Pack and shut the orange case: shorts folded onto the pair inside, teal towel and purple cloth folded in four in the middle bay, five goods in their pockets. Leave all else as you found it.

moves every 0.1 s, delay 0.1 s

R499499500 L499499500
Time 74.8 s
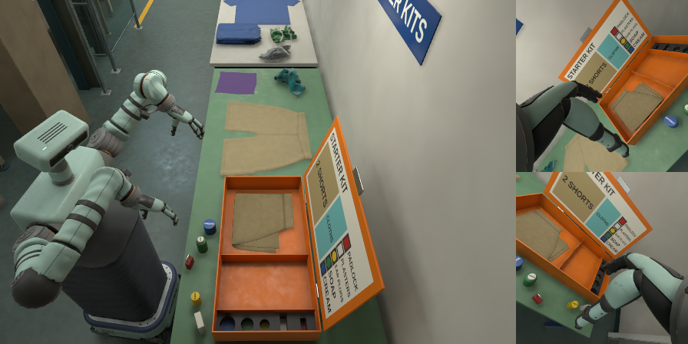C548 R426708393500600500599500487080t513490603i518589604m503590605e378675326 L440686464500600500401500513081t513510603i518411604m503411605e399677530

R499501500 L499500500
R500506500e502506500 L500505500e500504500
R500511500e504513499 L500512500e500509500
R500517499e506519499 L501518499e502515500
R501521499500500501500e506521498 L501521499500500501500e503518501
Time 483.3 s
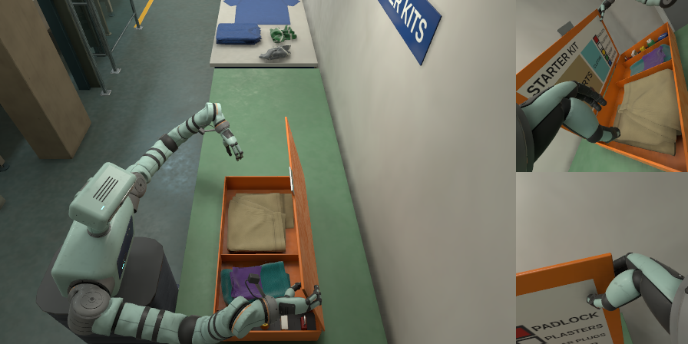C548 R535709339553544573585476453025t513521605i518558606m504559605e452758325 L477741494519596480435528570043t513488604i518433605m503432605e399752524

Rt501501500 L503479486498494497500
L504478484498495497500
L505477483497495497500
L506477483497494497500
L507477483497494497500e512491496
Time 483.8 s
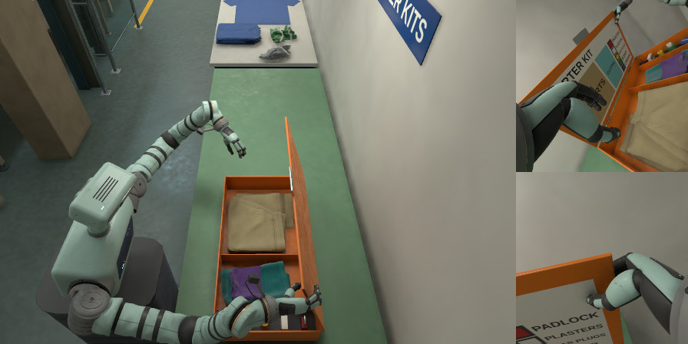C548 R535709339553544573585476453025t513520605i518558606m504559605e452758325 L480729485527594478430535562044t513489604i518433605m503432605e401746524

L507476482497494496500
L508476481497494496500
Rt501501499 L508477480497493496500
L509476480497493496500
L510477479497493496500
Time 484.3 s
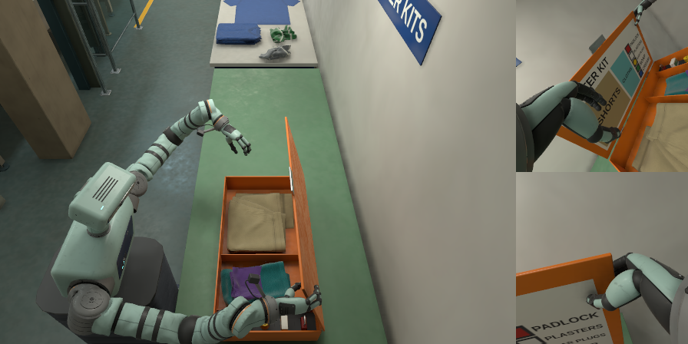C548 R535710339553544573585476453026t513520604i518558606m504559605e452758325 L486717475535591477425542551044t513489604i518432605m503432605e407739522

L510477479497493496500
L511477479497493497500
Rt501502500 L513476478497492498500e524489486
L514475478496491498500e527490483
L516475478496491497500
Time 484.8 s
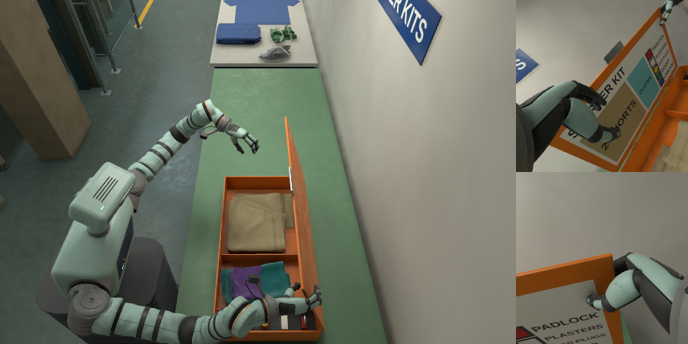C548 R535710339553544573585476453026t513519604i518558606m504559605e452758325 L493706465542588478421548538044t513489604i518432605m503432605e416731517

L518475479496492497500
L518475479496492498500
L519476478497491498500
L519477478497491498500
Rt501503500 L519479479496491498500
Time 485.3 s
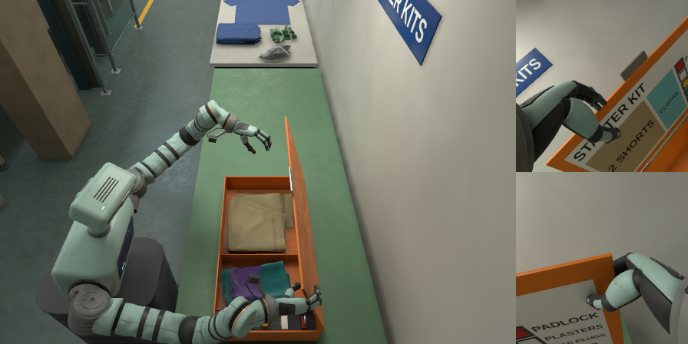C548 R535710339553544573585476453026t513520604i518558606m504559605e452758325 L505691453549585480417553519044t513489604i518432605m503432605e430722505

L520481479496491498500
L519484478497492498500
L518486478497492497500
Rt500502500 L517489478497492497500
L516493478497492498500
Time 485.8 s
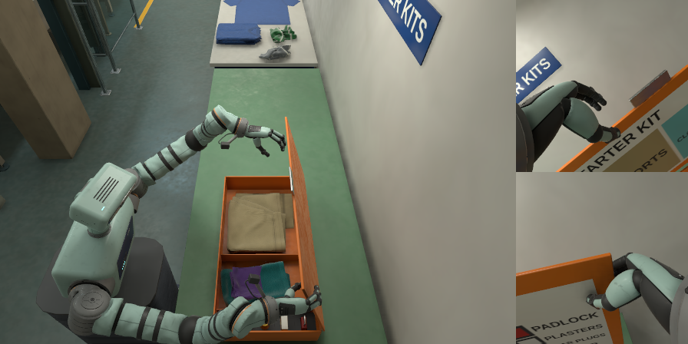C548 R536710339553544573585476453025t513520605i518558606m504559605e452758325 L516682441555582482417556502044t513489604i518432605m503432605e440714490

L514496476498494499500
L513498475499496499500
L512499472500497499500
L510501471501499499500
L508501477502500499500
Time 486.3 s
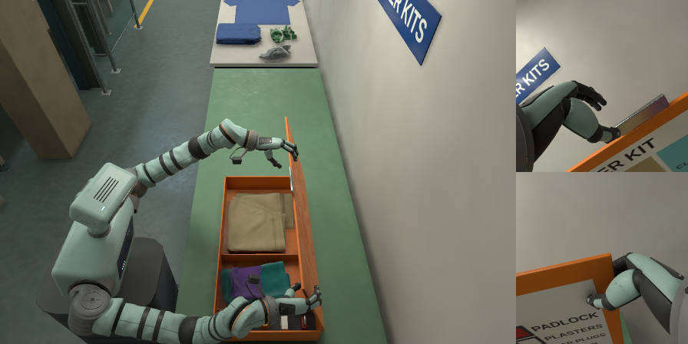C548 R535710339553544573585476453026t513520605i518558606m504559605e452758325 L524681428557581486418557494044t513489604i518432605m503432605e446710475

L508502486
L507507494
L505515499
L504520501
L503521501
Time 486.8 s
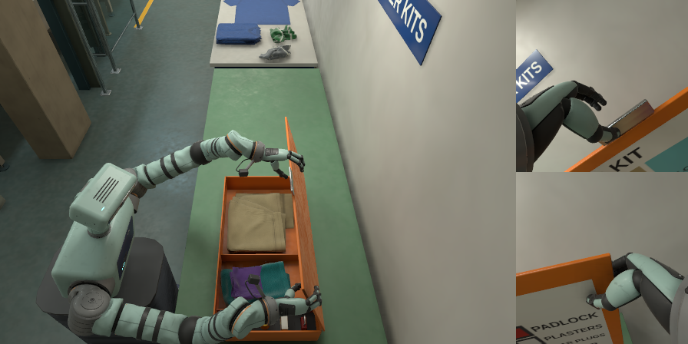C548 R535710339553544573585476453026t513520605i518558606m504559605e452758325 L529687421558580487419558495044t513489604i518432605m503432605e448712470

L501513501
hold
L498499500
hold
Rt500502499
hold
L499499501
hold
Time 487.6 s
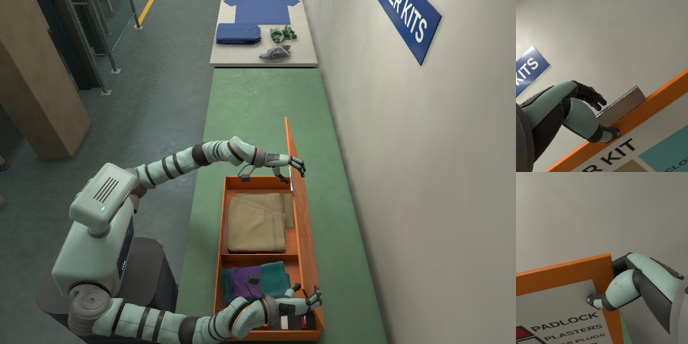C548 R535710339553544573585476453026t513520605i518558606m504559605e452758325 L530692421558580487419558495044t513489604i518432605m503432605e449716472

L498498501
L498498501
hold
hold
L498498500500499500500t500493500i500506500m500506500
